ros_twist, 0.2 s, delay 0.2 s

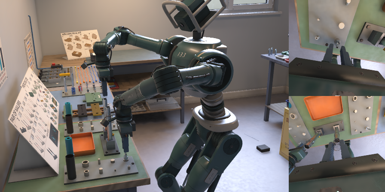R 461 -52 1028, 0 -1 -100, 1 -100 1, 21. L 410 182 850, 0 0 -100, 1 -100 0, 22. Base. Camera 581 1391 1498, -20 -92 -33, -98 22 -3

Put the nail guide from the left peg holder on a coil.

right_twist: {linear: {x: 0.002, y: -0.002, z: -0.028}, angular: {x: 0.00, y: 0.00, z: 0.00}}
right_gripper: {position: 0.000}
left_twist: {linear: {x: -0.001, y: 0.004, z: -0.008}, angular: {x: 0.00, y: 0.00, z: 0.00}}
left_gripper: {position: 0.022}
cmd_vel: {linear: {x: 0.000, y: 0.000}, angular: {z: 0.00}}
